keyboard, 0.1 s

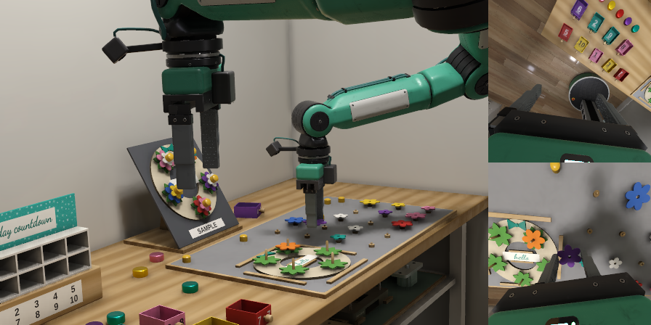R 131 416 1576, 0 100 1, 33 -1 95, 44. L -60 173 912, 0 100 0, 19 0 98, 110. Base. Camera 483, -1 18 98, 100 4 0

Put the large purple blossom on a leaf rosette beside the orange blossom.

R> d4 f1 s18 q3 x3
